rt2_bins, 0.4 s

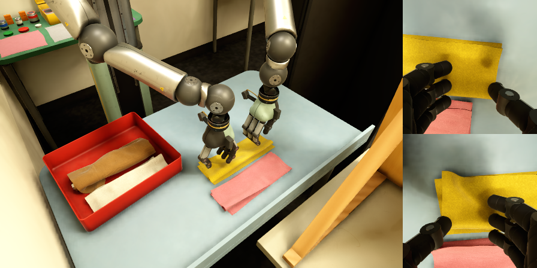R 561 18 51, 0 -1 -100, 0 100 -1, 42, tips 0 -30 145, 23 28 147, 0 29 147, -23 29 146. L 564 204 52, 0 -4 -100, 0 100 -4, 41, tips 0 30 145, 23 -29 147, 0 -29 147, -23 -29 147. Base. Camera 984 -343 714, -58 41 -70, 60 80 -2

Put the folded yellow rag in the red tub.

0 129 127 128 128 128 128 171 128 128 128 128 128 128 128 128 128 128 128 128 128 126 128 128 128 128 171 128 128 128 128 128 128 128 128 128 128 128 128 128 128 128
